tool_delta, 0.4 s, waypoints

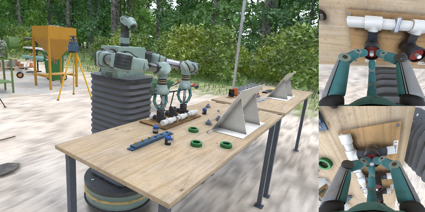R 29 384 1497, 0 100 0, -24 0 97, 7, tips 0 -11 146, 10 5 146, -11 6 146. L 191 378 1703, 0 100 0, -7 0 -100, 24, tips 0 20 146, 17 -10 146, -17 -10 146. Base. Camera 484, 1 24 97, 100 -6 0

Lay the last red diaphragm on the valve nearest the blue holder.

R500500504500500500493t500507497i491495495m509494495 L500500451500500500506t500503500i502499500m497498500 B500500500
